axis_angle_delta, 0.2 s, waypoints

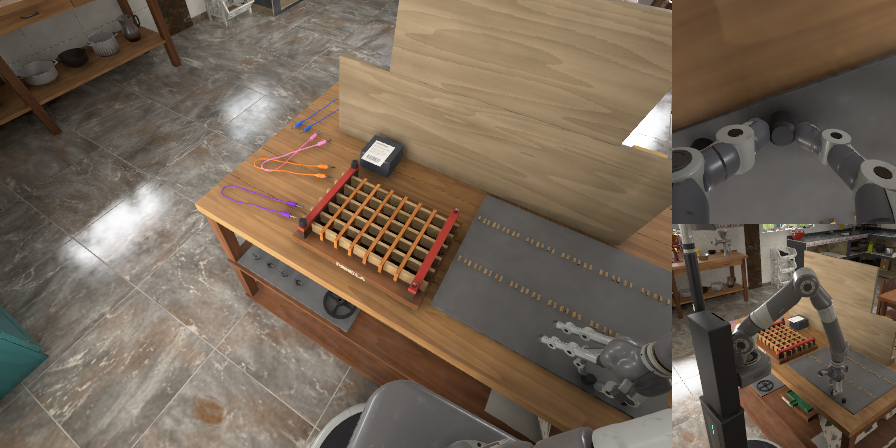R 441 -255 40, 2 5 -100, 45 89 5, 18, tips 0 -23 176, 30 121 160, 0 18 178, -30 122 159. Base. Camera 4 192 872, 52 29 -81, 48 -88 0

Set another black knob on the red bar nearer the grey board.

position: 0.0 0.0 0.8; gripper: 0.3; thumb: 0.0 1.6 -0.7; index: 0.0 -0.8 0.6; middle: 0.0 -2.5 -1.2; ring: 0.0 -0.8 0.6
base: 0.0 0.0 0.0
